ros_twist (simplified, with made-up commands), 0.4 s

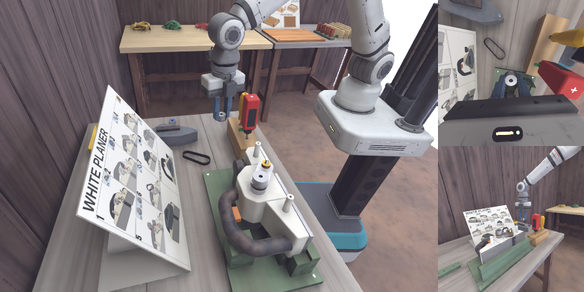R 595 247 175, 0 1 -100, -88 -48 0, 24. Base. Camera 620 842 537, -3 -78 -63, -100 0 4

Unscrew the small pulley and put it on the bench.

twist: {linear: {x: 0.046, y: -0.179, z: -0.158}, angular: {x: 0.00, y: 0.00, z: -1.61}}
gripper: {position: 0.014}
cmd_vel: {linear: {x: 0.000, y: 0.000}, angular: {z: 0.000}}
